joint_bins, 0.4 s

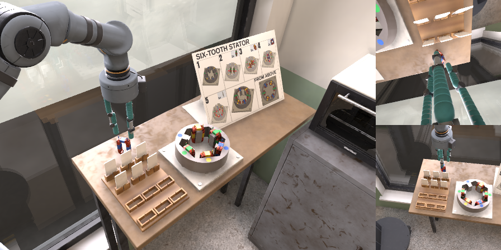R joints -66 68 49 72 -20 70 57, 582 129 124, 0 -1 -100, -98 -21 0, 44. Torso joints 916. Base. Camera 125 -336 727, 65 35 -67, 52 -85 6

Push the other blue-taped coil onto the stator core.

123 129 129 133 132 121 120 87 128 128 128 128
